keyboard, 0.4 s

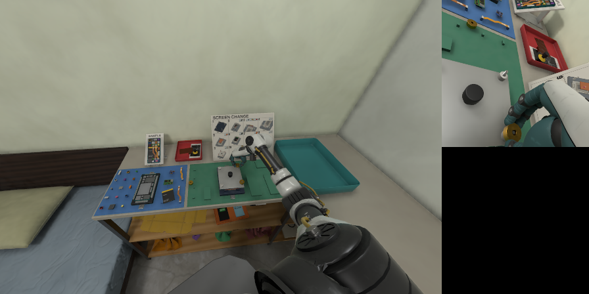R 98 628 568, 0 100 0, -92 0 40, 15, tips 10 30 124, 24 58 125, 7 63 125, -10 41 58, -21 40 53. Base. Head -32 40. Camera 695, 0 65 76, 100 -1 0

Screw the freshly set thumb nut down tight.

> e20 x15 thumb 1 -5 3 index 0 2 1 middle 0 2 2 ring -1 2 -2 little 0 1 -1 B 0 0 0.1
